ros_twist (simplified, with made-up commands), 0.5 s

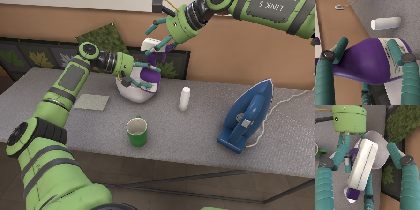R 575 233 337, 23 73 -65, 56 45 70, 75. L 577 235 218, 27 -86 -44, -59 21 -78, 75. Camera 95 170 573, 68 6 -73, 11 -99 2

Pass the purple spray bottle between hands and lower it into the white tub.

right_twist: {linear: {x: -0.001, y: 0.001, z: 0.001}, angular: {x: 0.00, y: 0.00, z: 0.00}}
right_gripper: {position: 0.016}
left_twist: {linear: {x: 0.000, y: -0.001, z: -0.001}, angular: {x: 0.00, y: 0.00, z: 0.00}}
left_gripper: {position: 0.066}
